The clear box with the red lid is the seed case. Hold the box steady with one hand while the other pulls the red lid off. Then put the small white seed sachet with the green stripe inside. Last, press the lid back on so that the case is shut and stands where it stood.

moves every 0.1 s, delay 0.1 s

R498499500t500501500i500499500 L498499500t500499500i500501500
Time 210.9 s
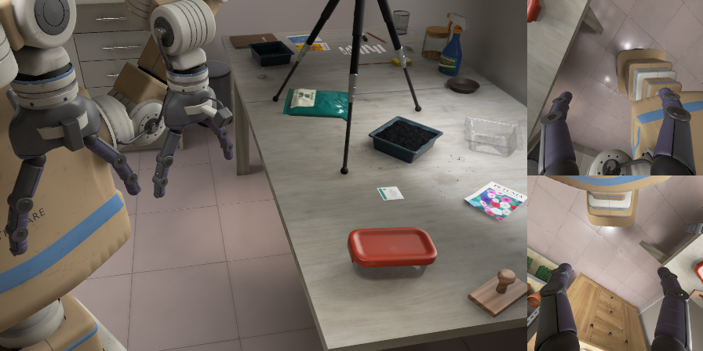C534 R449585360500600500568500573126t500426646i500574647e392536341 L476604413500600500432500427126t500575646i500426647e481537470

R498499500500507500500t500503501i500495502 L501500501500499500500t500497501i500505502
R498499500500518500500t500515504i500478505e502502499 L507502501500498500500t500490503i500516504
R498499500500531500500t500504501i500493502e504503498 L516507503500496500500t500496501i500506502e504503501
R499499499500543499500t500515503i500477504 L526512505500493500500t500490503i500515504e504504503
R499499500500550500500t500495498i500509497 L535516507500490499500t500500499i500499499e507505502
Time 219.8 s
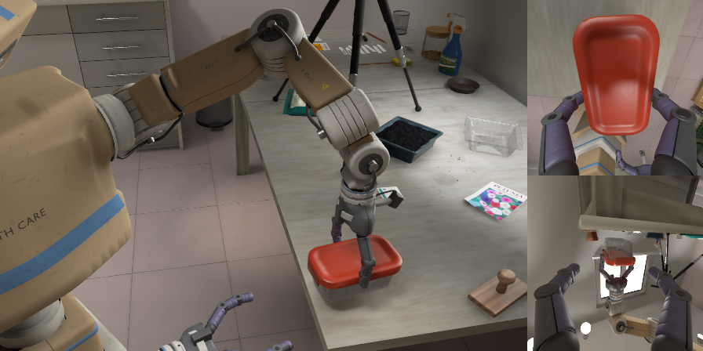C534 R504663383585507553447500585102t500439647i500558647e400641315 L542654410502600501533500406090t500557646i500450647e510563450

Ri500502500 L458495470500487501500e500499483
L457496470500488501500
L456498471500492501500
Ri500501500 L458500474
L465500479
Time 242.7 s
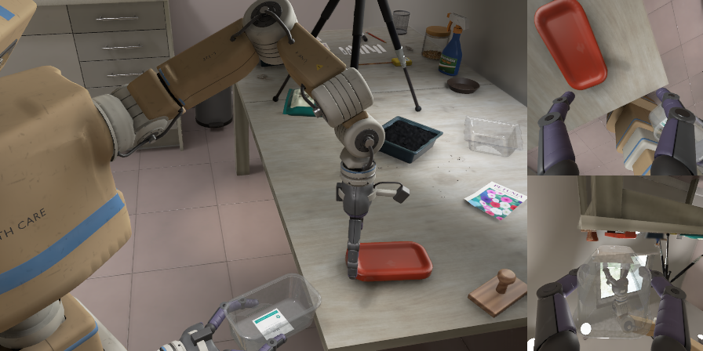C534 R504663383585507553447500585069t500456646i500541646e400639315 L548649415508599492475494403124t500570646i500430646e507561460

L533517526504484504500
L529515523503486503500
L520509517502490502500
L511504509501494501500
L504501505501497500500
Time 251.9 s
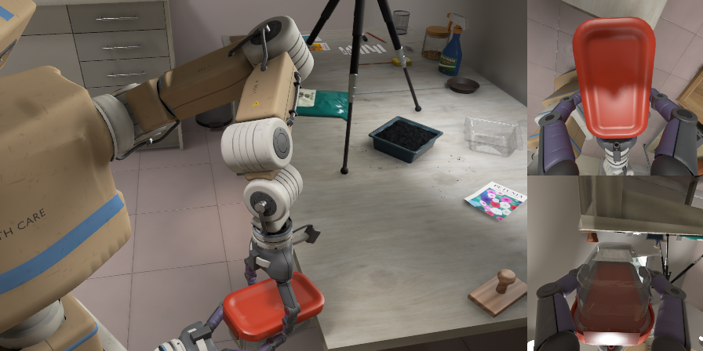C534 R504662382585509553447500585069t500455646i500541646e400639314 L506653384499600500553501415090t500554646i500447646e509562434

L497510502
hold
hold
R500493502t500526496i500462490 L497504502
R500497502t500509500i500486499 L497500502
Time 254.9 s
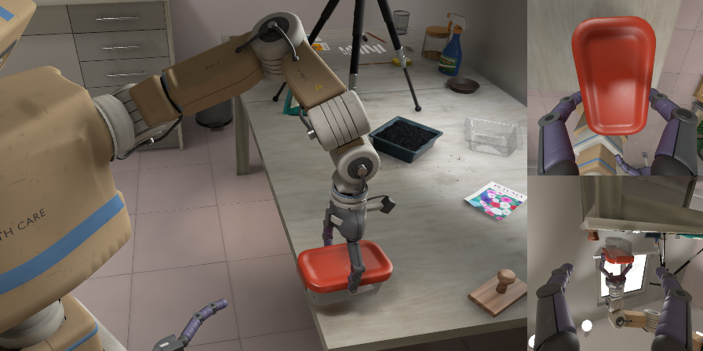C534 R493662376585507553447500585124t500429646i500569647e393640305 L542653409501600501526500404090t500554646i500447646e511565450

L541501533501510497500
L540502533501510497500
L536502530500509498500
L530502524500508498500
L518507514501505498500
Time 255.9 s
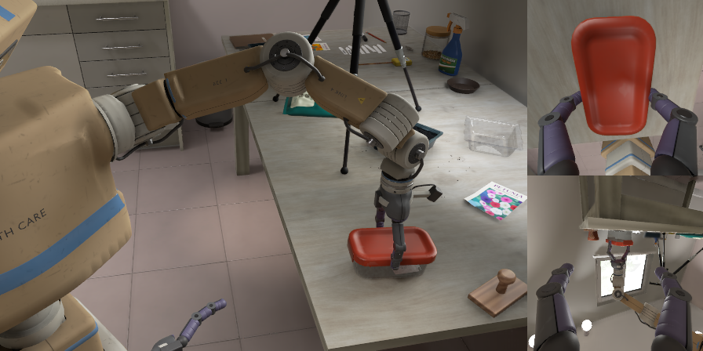C534 R493662376585507553447500585124t500429646i500569647e392640304 L567661429504600501506500400090t500554646i500447646e514573449

hold
L498499499t500474499i500540495
Lt500491501i500514501
Lt500501500i500499500
L498498500t500503500i500497500
Lt500505500i500496500
Lt500516499i500485500
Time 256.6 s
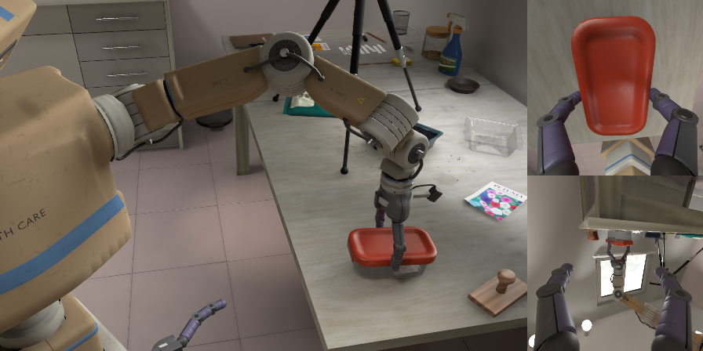C534 R493662376585507553447500585124t500429646i500569647e392640305 L567661429504600501506500400095t500556646i500445646e514573449

L498494500t500511500i500484500
L498487500t500509500i500489500
L496477500i500498500
L492470501e496488500
L486469502t500499500
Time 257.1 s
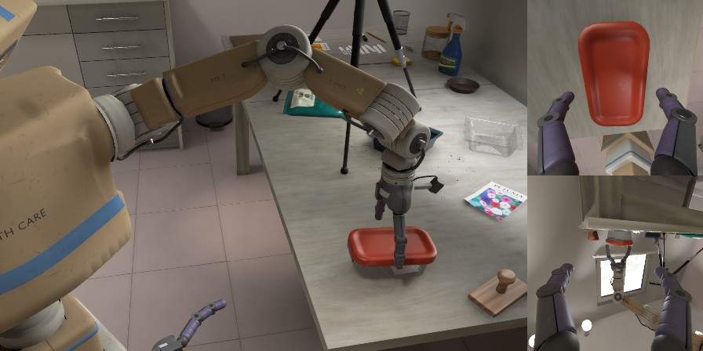C534 R493662376585507553447500585124t500429646i500569647e392640304 L567654429505600501506500400124t500570646i500430646e513570449

L481472503t500499500
L482479503
L488487502
L494494501500500501500
hold
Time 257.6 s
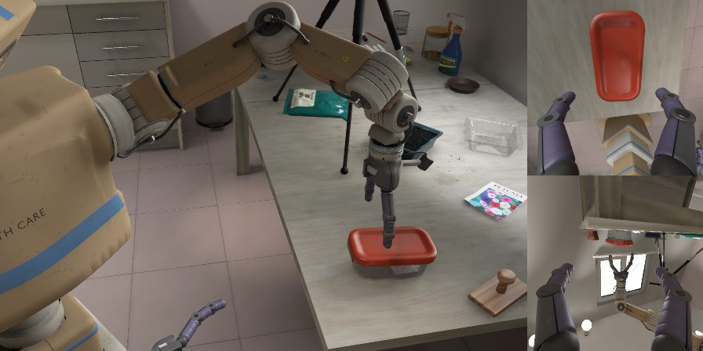C534 R493662376585507553447500585124t500429646i500569647e392640305 L560644430505600501506500400122t500570646i500431646e509562456

L498499500
hold
hold
hold
hold
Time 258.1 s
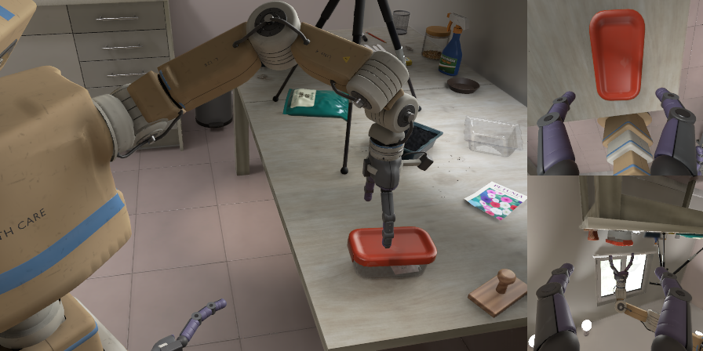C534 R493662376585507553447500585124t500429646i500569647e392640305 L560644430504600500506500400122t500570646i500431646e509562456

hold
hold
hold
hold
hold
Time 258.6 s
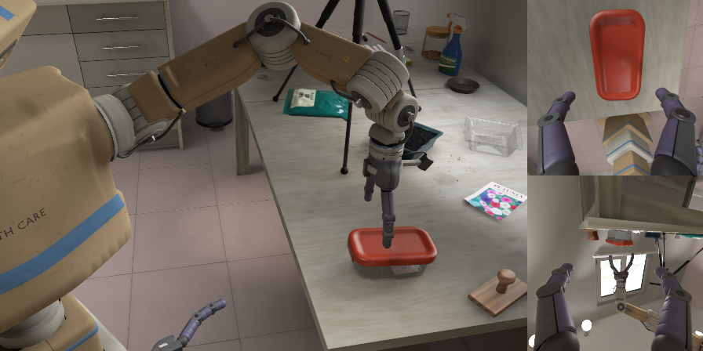C534 R493662376585507553447500585124t500429646i500569647e392640305 L560644430504600500506500400122t500570646i500431646e509562456

done
